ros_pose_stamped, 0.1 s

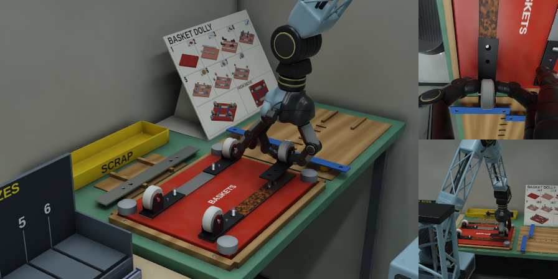R 605 -142 71, 5 0 -100, 99 11 5, 23, tips 0 -27 158, 30 101 174, 0 20 160, -30 100 174. Base. Camera -116 961 695, 60 -69 -40, -76 -65 1
pose: {position: {x: 0.6055, y: -0.1417, z: 0.0706}, orientation: {x: 0.665, y: 0.746, z: 0.018, w: 0.016}}
gripper: {position: 0.0231}
thumb: {thumb_x: 0.0000, thumb_y: -0.0265, thumb_z: 0.1575}
index: {index_x: 0.0303, index_y: 0.1015, index_z: 0.1737}
middle: {middle_x: 0.0000, middle_y: 0.0199, middle_z: 0.1598}
ring: {ring_x: -0.0303, ring_y: 0.1005, ring_z: 0.1741}
base: {forward: 0.0000, left: 0.0000, turn_left: 0.000}

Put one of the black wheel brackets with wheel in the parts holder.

pose: {position: {x: 0.6091, y: -0.1671, z: 0.0825}, orientation: {x: 0.665, y: 0.746, z: 0.018, w: 0.016}}
gripper: {position: 0.0081}
thumb: {thumb_x: 0.0000, thumb_y: -0.0175, thumb_z: 0.1541}
index: {index_x: 0.0303, index_y: 0.0989, index_z: 0.1743}
middle: {middle_x: 0.0000, middle_y: 0.0056, middle_z: 0.1532}
ring: {ring_x: -0.0303, ring_y: 0.0982, ring_z: 0.1752}
base: {forward: 0.0001, left: 0.0000, turn_left: 0.000}
